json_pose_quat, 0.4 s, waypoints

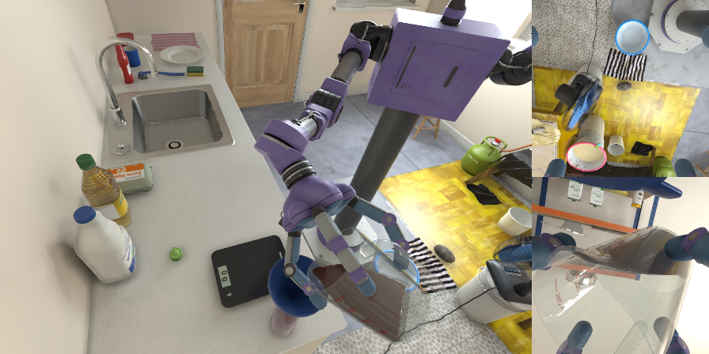R 948 -203 1267, 67 68 -29, -50 70 51, 119, tips 0 -70 178, 68 3 179, 1 68 179, -67 7 178. L 329 363 1302, 0 0 -100, 0 -100 0, 195, tips 0 110 179, 110 0 179, 0 -110 179, -110 0 179. Camera 1167 -320 1677, -67 -15 -73, -29 95 7
{"right": {"position": [0.948, -0.203, 1.267], "rotation": [0.464, -0.093, 0.797, 0.375], "gripper": 0.119, "thumb": [0.000, -0.070, 0.178], "index": [0.068, 0.003, 0.179], "middle": [0.001, 0.068, 0.179], "ring": [-0.067, 0.007, 0.178]}, "left": {"position": [0.329, 0.363, 1.302], "rotation": [0.001, 1.000, 0.001, 0.000], "gripper": 0.195, "thumb": [0.000, 0.110, 0.179], "index": [0.110, 0.000, 0.179], "middle": [0.000, -0.110, 0.179], "ring": [-0.110, 0.000, 0.179]}}

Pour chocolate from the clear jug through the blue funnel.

{"right": {"position": [0.948, -0.204, 1.270], "rotation": [0.470, -0.083, 0.790, 0.384], "gripper": 0.103, "thumb": [0.001, -0.060, 0.178], "index": [0.027, 0.014, 0.167], "middle": [0.004, 0.024, 0.165], "ring": [-0.029, 0.010, 0.169]}}
